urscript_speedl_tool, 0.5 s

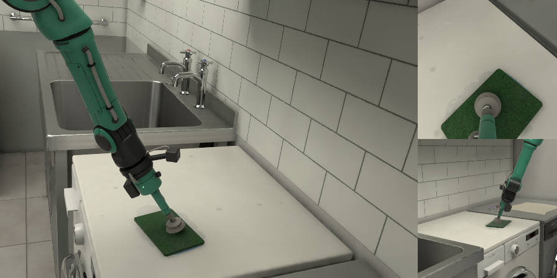R 0 549 775, 56 83 3, -10 10 -99, 40. Camera 550, 4 38 92, 99 -11 0

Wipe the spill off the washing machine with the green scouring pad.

speedl(in_tool([-0.003, 0.027, -0.003, -0.02, -0.01, 0.03]), a=5)
rq_move(0)
